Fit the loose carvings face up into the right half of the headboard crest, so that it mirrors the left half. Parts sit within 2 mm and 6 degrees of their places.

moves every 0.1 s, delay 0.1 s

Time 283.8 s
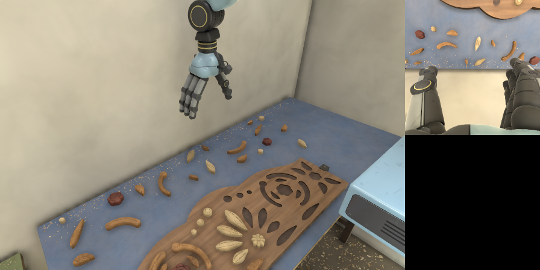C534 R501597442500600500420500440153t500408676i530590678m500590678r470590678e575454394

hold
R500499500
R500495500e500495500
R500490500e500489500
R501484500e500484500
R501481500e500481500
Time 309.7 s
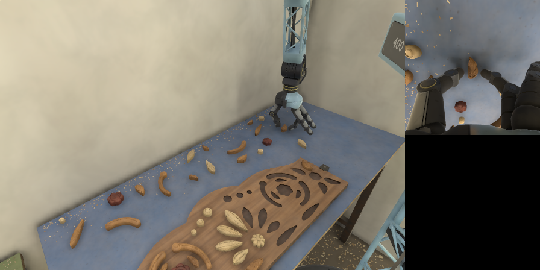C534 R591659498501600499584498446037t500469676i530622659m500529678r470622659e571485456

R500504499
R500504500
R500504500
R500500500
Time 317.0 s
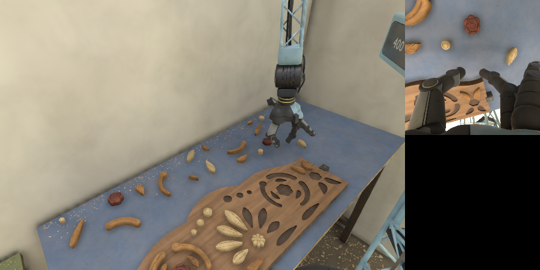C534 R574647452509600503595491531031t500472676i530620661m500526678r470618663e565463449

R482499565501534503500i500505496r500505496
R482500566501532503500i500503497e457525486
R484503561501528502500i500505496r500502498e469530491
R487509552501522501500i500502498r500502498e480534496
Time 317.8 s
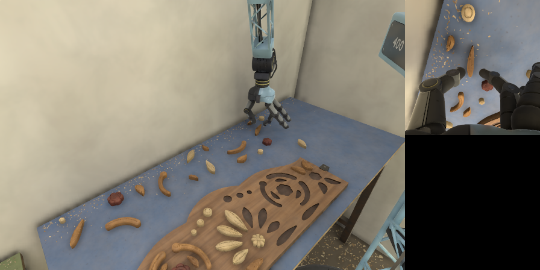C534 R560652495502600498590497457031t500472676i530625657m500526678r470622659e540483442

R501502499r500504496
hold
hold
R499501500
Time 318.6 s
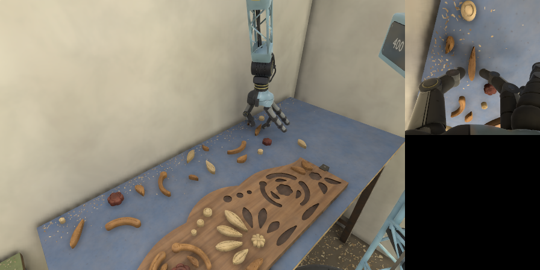C534 R559655496502600499590498457031t500472676i530625657m500526678r470622659e540486442

R500512500
R501510499
R500507500
R500503500
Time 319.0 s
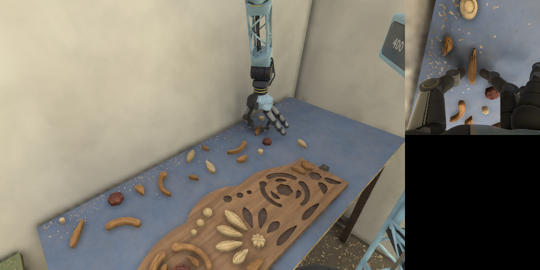C534 R559660496502600499590497457031t500472676i530625657m500526678r470622659e541490442

hold
hold
Rt500502500m500498500r500503498
Rt500505500m500495500
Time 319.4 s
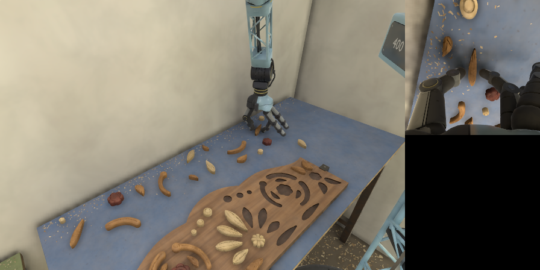C534 R559660496502600499590498457030t500472676i530625657m500526678r470622659e541490443

Rm500495500
Rt500505500m500495500
Rt500505500m500495500
Rt500505500m500495500
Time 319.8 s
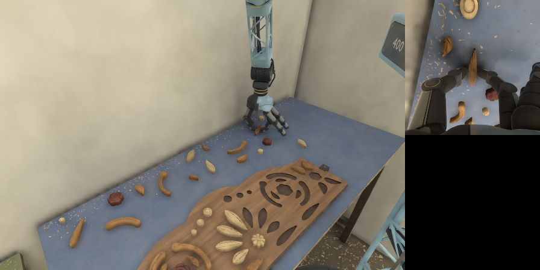C534 R559660496502600499590498457021t500477676i530625657m500520678r470624657e541490443

Rt500501499m500498499
Rt500504499i500496503m500495498r500496503
R500499500i500493506r500493506
R500487500i500493506r500493506
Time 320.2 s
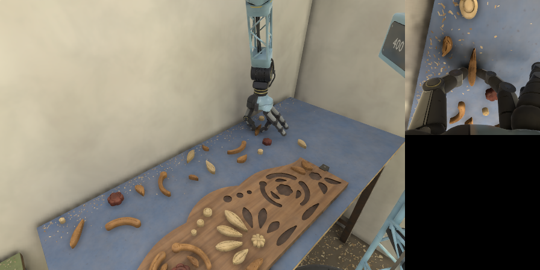C534 R559660496502600499590498457016t500479676i530622659m500518678r470622659e541490443

R500475497500498500500i500492506r500493505
R498467484500485500500i500493505r500492506
R497469467500470500500i500494504r500493505
R496480456499460500500i500495503r500495504
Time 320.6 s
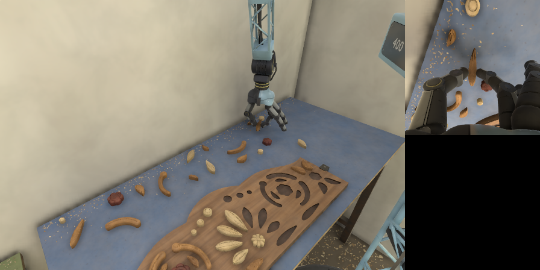C534 R559650491502600500595498470015t500479676i530614666m500518678r470613666e542481442

R496492451499456500500
R496500452499454500500
R496500456499454500500
R496500458499455500500
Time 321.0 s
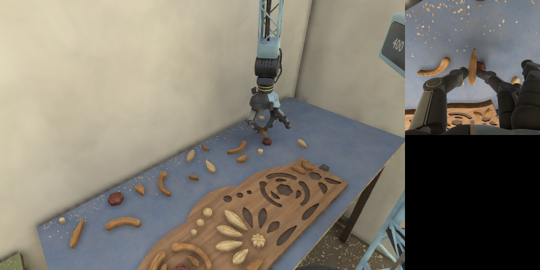C534 R558647472502600502594497533015t500479676i530610668m500518678r470610669e552466445

R496500460499456500500
R497500461498456500500
R497500463498455500500
R497500464499455501500
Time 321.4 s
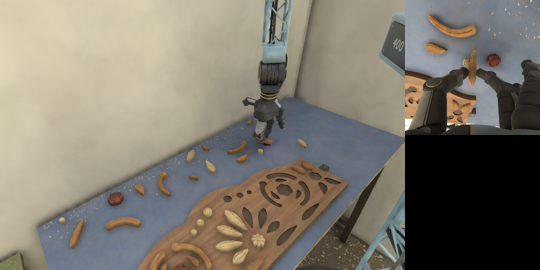C534 R557647457502600502562497579015t500479676i530609668m500518678r470610669e558463447

R497500465499456501500
R497500465499456500500
R497500466499455500500
R497500466500455500500
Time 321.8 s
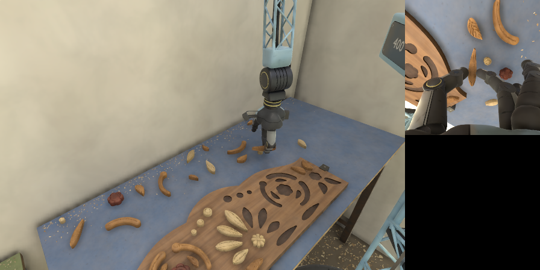C534 R556647441500600502492498600015t500479676i530609668m500518678r470610669e556463446

R498500467500456500500
R498500468500456500500
R497500468499455500500
R497500467499455500500
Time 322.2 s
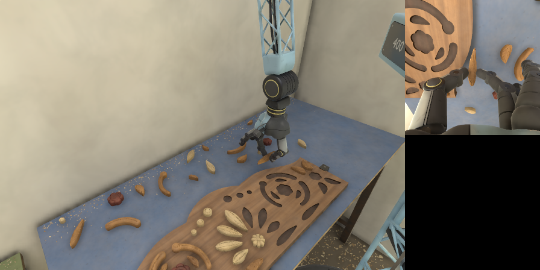C534 R556647429498600502439498579015t500479676i530609668m500518678r470610669e545464441

R498500467500456500500
R498500468500456499500
R497499467500455499500
R497499468500456500500
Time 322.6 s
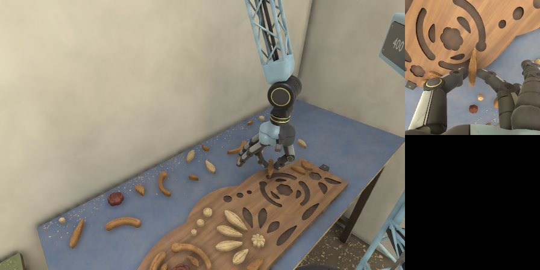C534 R555647414498600500402498518015t500479676i530609668m500518678r470610669e528467429

R498500468500457500500
R498500469500459500500
R496500470500460500500
R497500469500461499500e460517446
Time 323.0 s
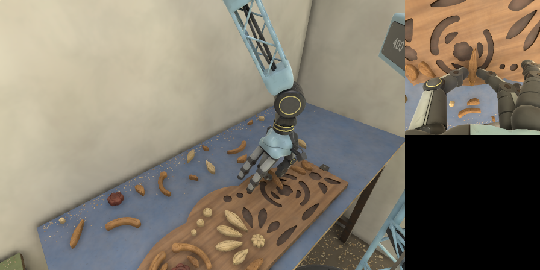C534 R555647402498600499407497464015t500479676i530609668m500518678r470610669e507473409

R497500469500460499500e473513459
R498500467500460500500e482510470
R497500467500459500500e486506475
R497500465500459500500e487507474
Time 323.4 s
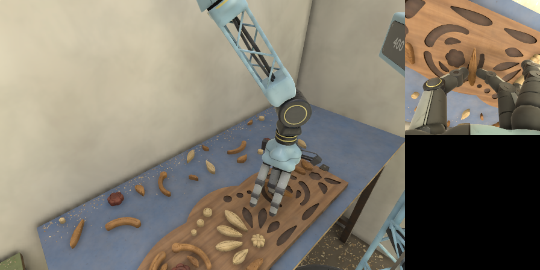C534 R554647387499600498448498414015t500479676i530609668m500518678r470610669e495479391

R497500463500459500500e486507471
R497500461500459500500e485507467
R496500458500458500500e485507463
R495500455499457500500e485506459
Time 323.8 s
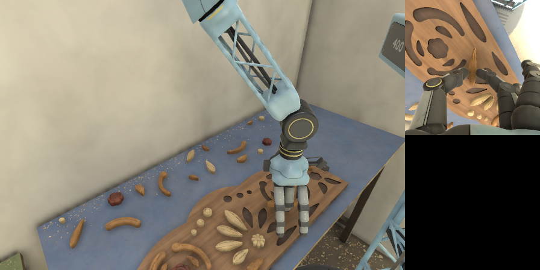C534 R553647371501600498506498400015t500479676i530609668m500518678r470610669e489482378

R496500453499460500500e485506454
R496501454500464501500e486507452
R497505464500474501500e489511454
R498508478500485500500
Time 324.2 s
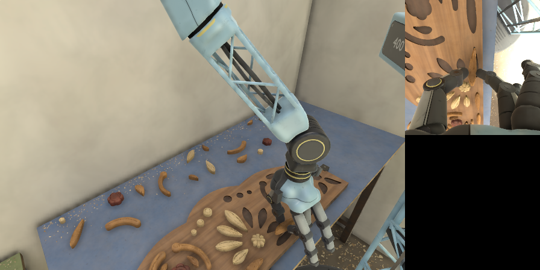C534 R552647352501600498558498418015t500479676i530609668m500518678r470610669e484484359

R499506491499493500500
hold
hold
R500500500
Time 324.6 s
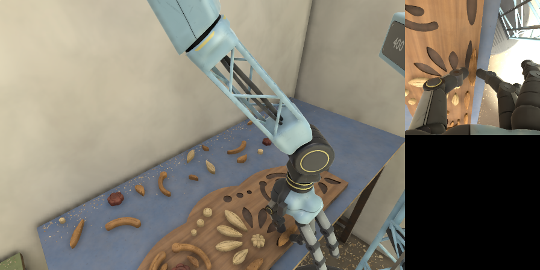C534 R552649348501600498565498424015t500479676i530609668m500518678r470610669e482487349

R500501500
R501502505
R503503510501500500500
R503504510
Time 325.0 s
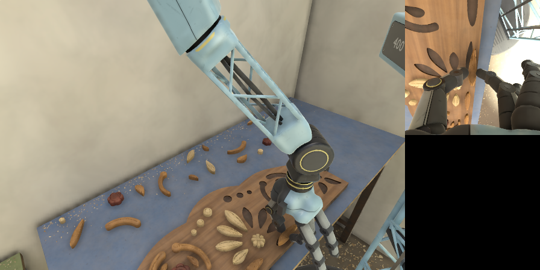C534 R552650349501600498565498424015t500479676i530609668m500518678r470610669e482488350

R502505506500499500500
R501507503
R500509502
R500509500
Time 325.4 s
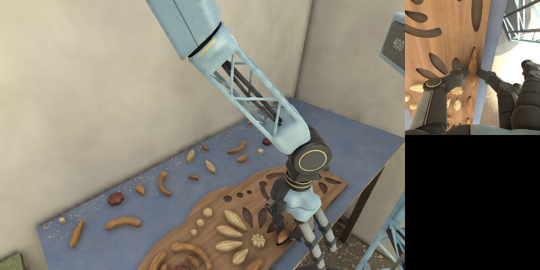C534 R552652352501600498566498425015t500479676i530609668m500518678r470610669e482491352

R500507500
R500504500
hold
hold
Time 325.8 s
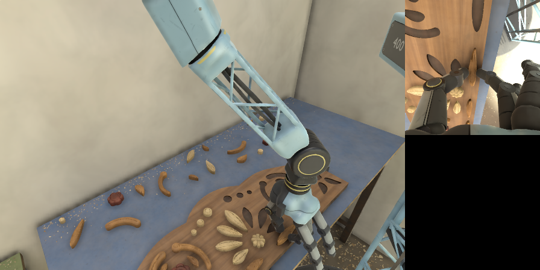C534 R552655352501600498566498425015t500480676i530609668m500518678r470610669e482493351

R500500500
hold
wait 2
Rt500502499m500497499
Rt500501500m500499500
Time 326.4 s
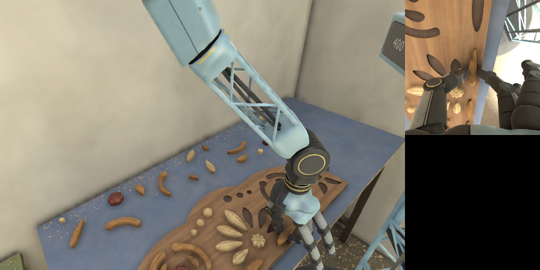C534 R552655352501600498566498425015t500480676i530609668m500518678r470610669e482493351

Rt500499500m500501500
hold
Rt500498500m500501500
Rt500498500
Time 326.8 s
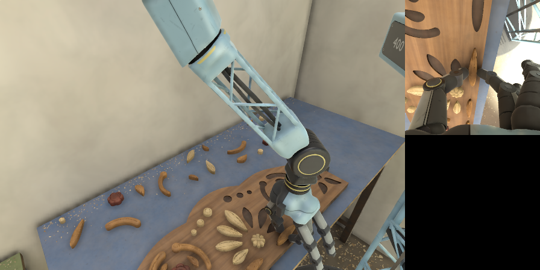C534 R552655352501600498566498425017t500479676i530609668m500519678r470610669e482493351

Rt500495500m500504500
Rt500494500
Rt500494500
Rt500495500
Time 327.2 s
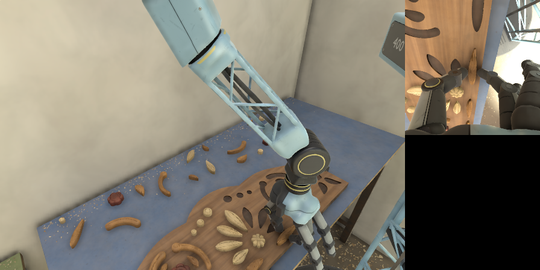C534 R552655352501600498566498425023t500476676i530609668m500522678r470610669e482493351

R500497500
R499486500t500499500i500504498r500503498
R492478501500502500500t500501500i500509494r500509493
R472480502500508500500t500502500i500511492r500511491
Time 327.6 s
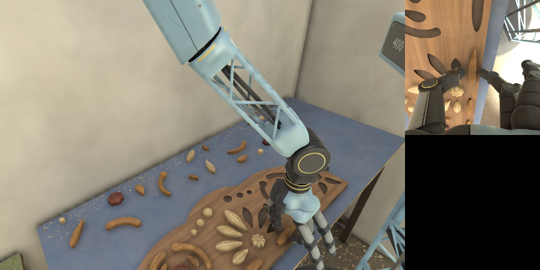C534 R552653352501600498566498425029t500472676i530610668m500524678r470610668e482491351

R452487503500513500500i500510493r500511492e507452513
R439494504500518500500i500507494r500507494e509455517
R436498505500521500500r500504497e510464519
R435500505500524500500r500502498e509471517
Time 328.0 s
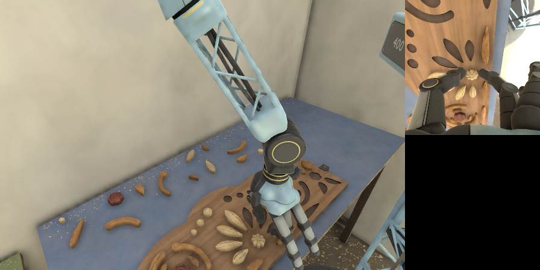C534 R535646352501600498552498415027t500473676i530622659m500524678r470622659e485473355

R435500505500525500500i500501499e508479514
R435501504500527500500i500501499e506485510
R435501505500529500500
R436500504500530500500
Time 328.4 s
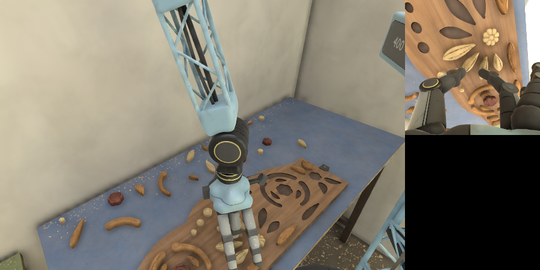C534 R508646354501600498518498402027t500474675i530624657m500524678r470624657e488464361

R436500504500531501500
R436500504500532501500
R436500505500532501500
R435500505501532501500
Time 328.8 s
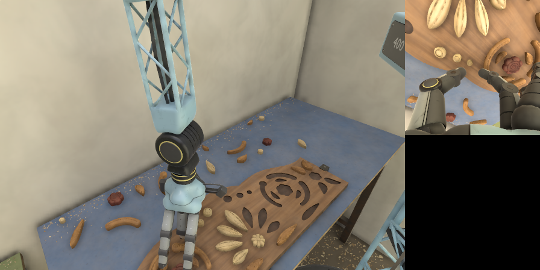C534 R481646354500600498473498404027t500474675i530624657m500524678r470624657e487462358

R436500504501532500500
R436500504500531500500e491516460
R436501505500530501500e492520459
R435501505501530501500e493525460
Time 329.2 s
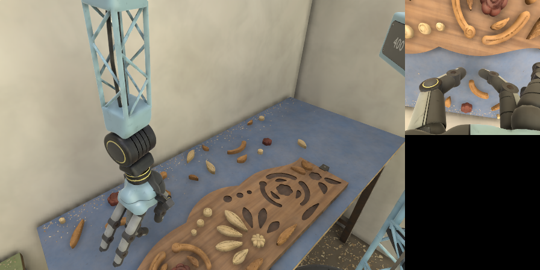C534 R458646355500600498436499423027t500474675i530624657m500524678r470624657e485467344

R436500504501529501500e493532463
R435500504501527501500
R436501505501525501500
R439501505501522501500
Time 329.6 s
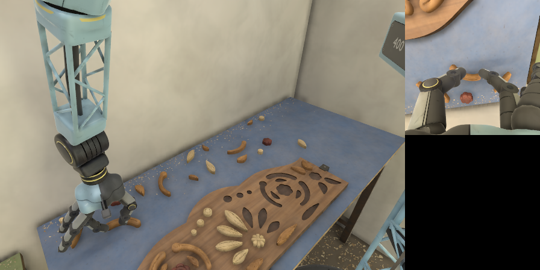C534 R431646356499600499410499457027t500474675i530625657m500524678r470624657e482480328

R443502505501519502500
R450508505501516502500
R460514505500512501500
R478519504500508501500
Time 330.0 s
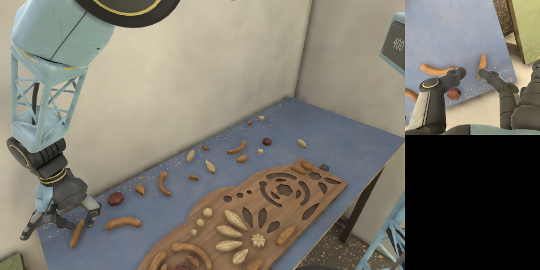C534 R403647356499600500401499489027t500474675i530625657m500524678r470624657e482499325

R493519503500504502500
R500513502
R501505502
hold
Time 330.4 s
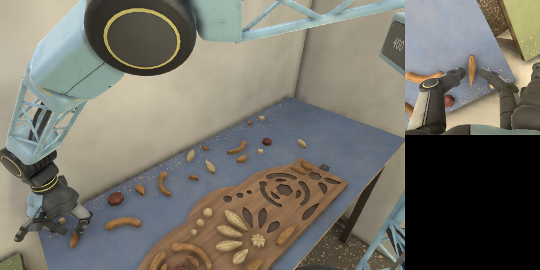C534 R397654356498600500400498497027t500474675i530625657m500524678r470624657e483511328

hold
hold
R501500501500501500500
R501503501
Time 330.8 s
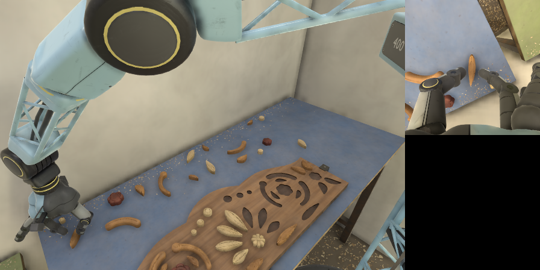C534 R397654357498600500400498497027t500474675i530625657m500524678r470624657e483511328

R501507501
R501511501
R501512501
R500511501
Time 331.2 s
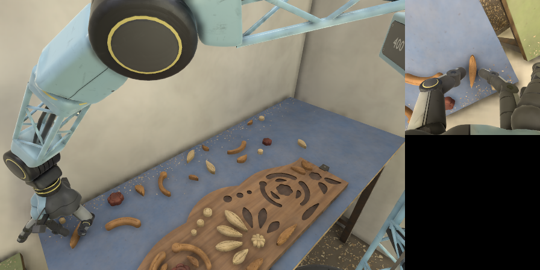C534 R398657357498600500400498498027t500474675i530625657m500524678r470624657e483513329

R501509501
R500505500
hold
hold
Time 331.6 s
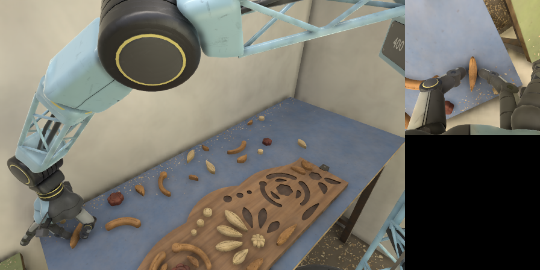C534 R398660357498600500400498498027t500474675i530625657m500524678r470624657e483517330

hold
Rt500501501m500498500
Rt500504501m500494500
hold
Rt500505500m500494500
Rt500506500
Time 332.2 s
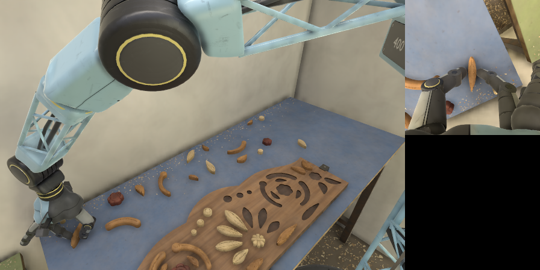C534 R398660357498600500400498498020t500476676i530625657m500519678r470624657e483517330

Rt500502499m500498499
Rt500504499i500497503m500494498r500496503
Ri500495505r500494505
R500499501t500504499i500493506r500494505e500501495
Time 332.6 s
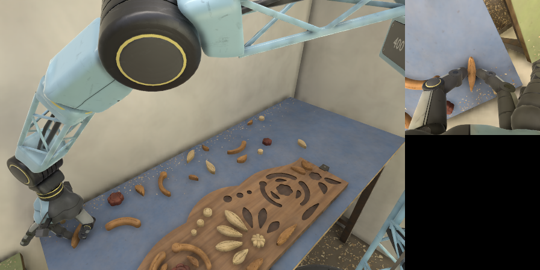C534 R398660357498600500400498498016t500478676i530624658m500517678r470622658e483517330

R499488501i500492506r500495504e498490493
R502476500i500494505r500494505e496473490
R514469501501502500500i500493505r500494505e495454488
R529472502501504500500i500494504r500494504e495448487
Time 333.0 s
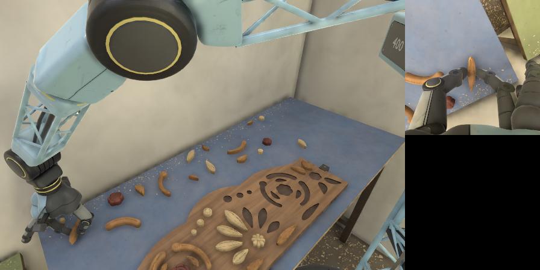C534 R398654357498600500400498498015t500478676i530616664m500517678r470616664e483512327

R541479503500505500500i500498501r500494504
R551489503500506499500i500498501
R559497504500507499500i500498501e501461499
R564500504500508499500e502464505
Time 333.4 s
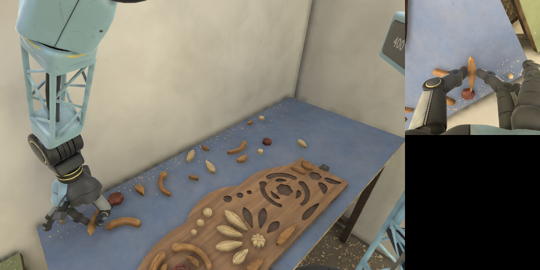C534 R417647359497600501400497506015t500478676i530611667m500517678r470609668e482490324

R568500505500509499500e503465512
R569500505500510499500e504466521
R569500505500510499500e505469530
R569500505499511499500e506473541
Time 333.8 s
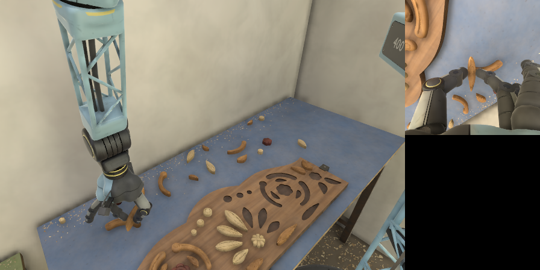C534 R444647362497600501402497519015t500478676i530609669m500517678r470609669e483475329

R565500505499511499500
R555500505500509499500
R545500503500507499500
R540500502499507499500
